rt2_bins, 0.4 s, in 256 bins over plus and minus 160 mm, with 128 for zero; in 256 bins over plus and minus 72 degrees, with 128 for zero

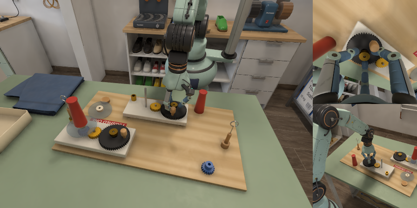R 428 3 895, 1 1 -100, 19 -98 0, 34, tips 0 -25 146, 21 13 147, -22 13 147. Base. Camera 924 84 1318, -73 -22 -65, -30 95 1

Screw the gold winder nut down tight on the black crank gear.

0 128 128 128 127 128 218 194 128 128 128 128 128 128 128 128 128 128 128 128
